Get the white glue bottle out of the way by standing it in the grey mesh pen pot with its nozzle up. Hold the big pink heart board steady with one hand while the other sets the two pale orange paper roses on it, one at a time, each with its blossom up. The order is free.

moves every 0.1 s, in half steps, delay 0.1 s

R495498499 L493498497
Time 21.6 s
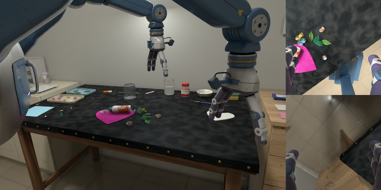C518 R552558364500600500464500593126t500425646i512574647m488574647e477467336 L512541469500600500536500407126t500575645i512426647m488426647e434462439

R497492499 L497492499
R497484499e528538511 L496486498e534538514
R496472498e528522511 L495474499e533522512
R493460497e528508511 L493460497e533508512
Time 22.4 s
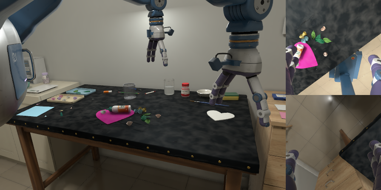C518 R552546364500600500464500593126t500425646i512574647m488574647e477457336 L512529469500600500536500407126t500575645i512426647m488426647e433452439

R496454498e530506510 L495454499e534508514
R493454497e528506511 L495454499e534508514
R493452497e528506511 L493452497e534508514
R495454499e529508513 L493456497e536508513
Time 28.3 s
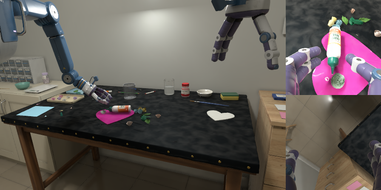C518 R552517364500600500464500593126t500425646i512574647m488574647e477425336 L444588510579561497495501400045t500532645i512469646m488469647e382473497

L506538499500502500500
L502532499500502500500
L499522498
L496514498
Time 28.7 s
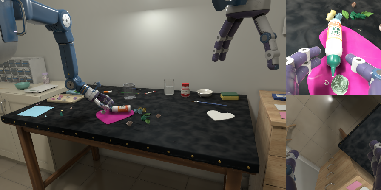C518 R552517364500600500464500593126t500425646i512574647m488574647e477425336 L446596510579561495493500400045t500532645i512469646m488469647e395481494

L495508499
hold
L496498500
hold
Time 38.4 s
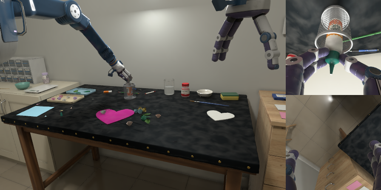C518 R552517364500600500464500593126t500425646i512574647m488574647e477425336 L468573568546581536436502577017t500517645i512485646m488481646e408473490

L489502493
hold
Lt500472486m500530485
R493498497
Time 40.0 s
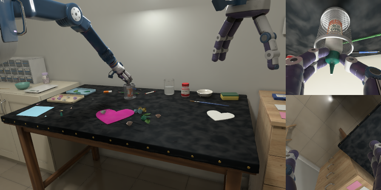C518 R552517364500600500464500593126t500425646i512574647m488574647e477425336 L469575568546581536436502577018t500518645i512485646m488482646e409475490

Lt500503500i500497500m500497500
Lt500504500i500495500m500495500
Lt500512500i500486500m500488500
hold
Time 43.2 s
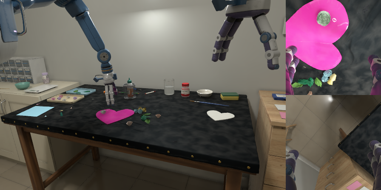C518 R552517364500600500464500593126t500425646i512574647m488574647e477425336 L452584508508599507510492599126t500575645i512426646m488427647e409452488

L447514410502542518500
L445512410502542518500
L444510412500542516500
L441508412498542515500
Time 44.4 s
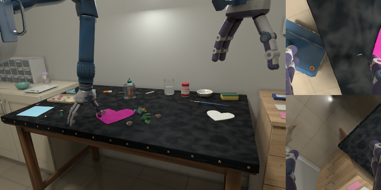C518 R552517364500600500464500593126t500425646i512574647m488574647e477425336 L425592461483598506573509568126t500575645i512426646m488427647e433454470

L481530484
L485522491
hold
L486504492
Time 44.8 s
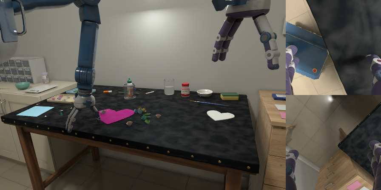C518 R552517364500600500464500593126t500425646i512574647m488574647e477425336 L424597459482598506575509565126t500575645i512426646m488427647e437459466

hold
hold
hold
hold
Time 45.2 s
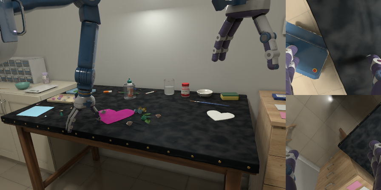C518 R552517364500600500464500593126t500425646i512574647m488574647e477425336 L424597459483598506575509565126t500575645i512426646m488427647e437460466

L487502494
hold
hold
hold
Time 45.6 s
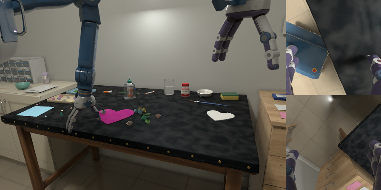C518 R552517364500600500464500593126t500425646i512574647m488574647e477425336 L425597459483598506575509565126t500575645i512426646m488427647e437460466

L486510492
L486516492
L484518493
L484516493
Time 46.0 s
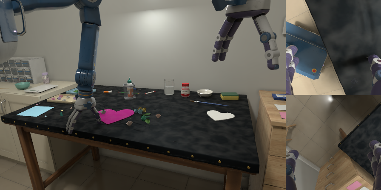C518 R552517364500600500464500593126t500425646i512574647m488574647e477425336 L425599459482598506575509565126t500575645i512426646m488427647e438461466

L484512493
L483508492
L476506491
L470506493
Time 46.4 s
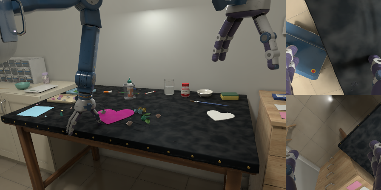C518 R552517364500600500464500593126t500425646i512574647m488574647e477425336 L424601459483598506574509566126t500576645i512426646m488427647e438463466

L463504492
L457504491t500498501
L454504490
L455502492t500496502
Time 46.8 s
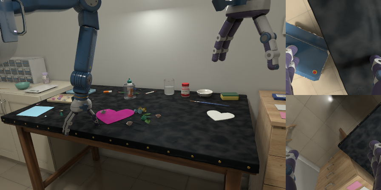C518 R552517364500600500464500593126t500425646i512574647m488574647e477425336 L419601459483598506575509565126t500578644i512426646m488427647e436464469

L456502494
L456502494t500495502
L459502495
L459502494500500500500t500495502
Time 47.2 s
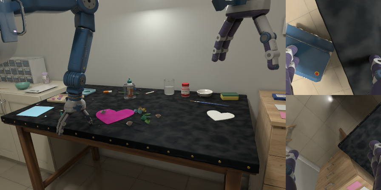C518 R552517364500600500464500593126t500425646i512574647m488574647e477425336 L413601459484598506575508565126t500576645i512426646m488427647e432466473

L460502496
L458502497
L463502497
L467502496
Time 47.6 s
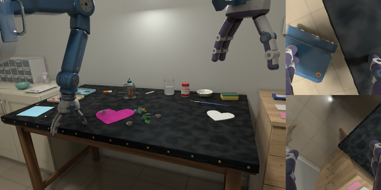C518 R552517364500600500464500593126t500425646i512574647m488574647e477425336 L406601458485599506576508565126t500575646i512426646m488427647e426468479

L473502498
L480502498
L487496498
L490490499
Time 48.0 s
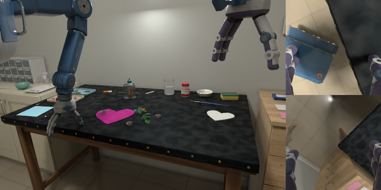C518 R552517364500600500464500593126t500425646i512574647m488574647e477425336 L403601458485599506575508565126t500575646i512426646m488427647e422469482

L493484500t500499500
L495480499t500502499
L495486499
hold
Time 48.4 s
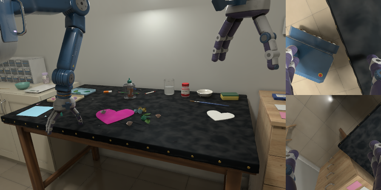C518 R552517364500600500464500593126t500425646i512574647m488574647e477425336 L403597458484599506575508565126t500573646i512426646m488427647e419466484

hold
Lt500501500
hold
L490500499
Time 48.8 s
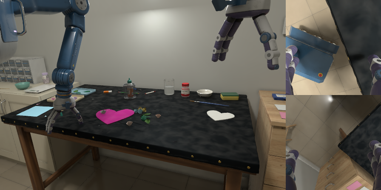C518 R552517364500600500464500593126t500425646i512574647m488574647e477425336 L403597458484599506575508565126t500575646i512426646m488427647e419466484

L489500497
hold
hold
L493500500
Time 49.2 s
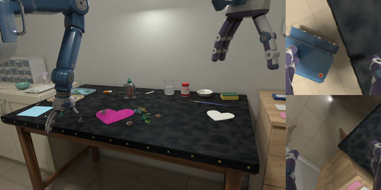C518 R552517364500600500464500593126t500425646i512574647m488574647e477425336 L402597458484599506575508565126t500575646i512426646m488427647e419466484

hold
L500500500
L514500501
L532498502
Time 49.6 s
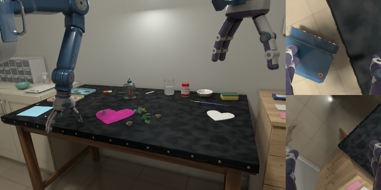C518 R552517364500600500464500593126t500425646i512574647m488574647e477425336 L403597458484599506575508565126t500575646i512426646m488427647e419466484

L548498501501500502500
L558498500
L564498498499500503500
L557498498
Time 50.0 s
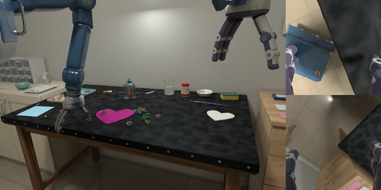C518 R552517364500600500464500593126t500425646i512574647m488574647e477425336 L414597459483598506575509565126t500575646i512426646m488427647e429462476

L543498497
L521500496
L501502495
hold
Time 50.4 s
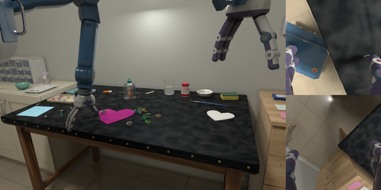C518 R552517364500600500464500593126t500425646i512574647m488574647e477425336 L425596459482598506575510565126t500575646i512426646m488427647e436459467

hold
hold
hold
hold
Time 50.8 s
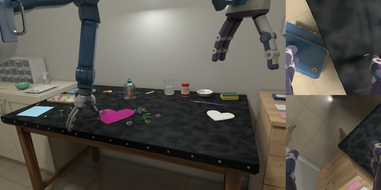C518 R552517364500600500464500593126t500425646i512574647m488574647e477425336 L425596459482598506575510565126t500575646i512426646m488427647e436459467

hold
hold
hold
hold
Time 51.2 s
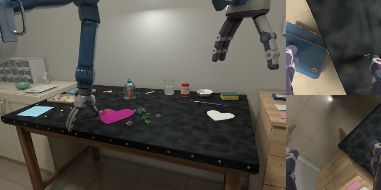C518 R552517364500600500464500593126t500425646i512574647m488574647e477425336 L425596459482598506575510565126t500575646i512426646m488427647e436459467

hold
hold
L487500494500506500500t500496500i500506500m500505500
L491498496499510498500t500488500i500513500m500512500
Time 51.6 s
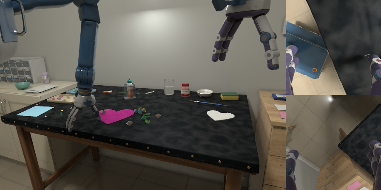C518 R552517364500600500464500593126t500425646i512574647m488574647e477425336 L425596459482598506575510565126t500575646i512426646m488427647e436459467

L493498500499518498500i500512500m500512500
L495498503498526497500t500490499i500512500m500511500
L498496504498532497500t500493499i500512500m500511500
L501494506496536498500t500494500i500512500m500511500
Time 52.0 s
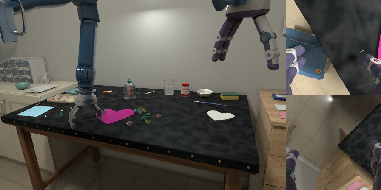C518 R552517364500600500464500593126t500425646i512574647m488574647e477425336 L426595461485599506584509553104t500562646i512441647m488441647e435458468

L502494508495538496500t500494500i500512500m500511500
L502496508495538496500t500493500i500512495m500511498
L501496509495538496500t500492500i500512491m500511494
L502494508495538496500t500491500i500514485m500512489
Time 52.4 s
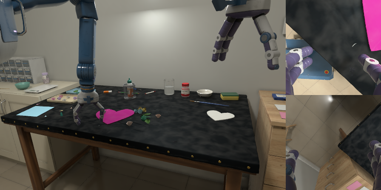C518 R552517364500600500464500593126t500425646i512574647m488574647e477425336 L429594464490599506596509528081t500554646i512457644m488454646e432456472

L502494508495538496500t500491498i500512488m500513486
L502496508495538496500t500491494i500511492m500511489
L502496508495540496500t500491491i500510497m500510494
L501496506496540498500t500490488i500513499m500509498
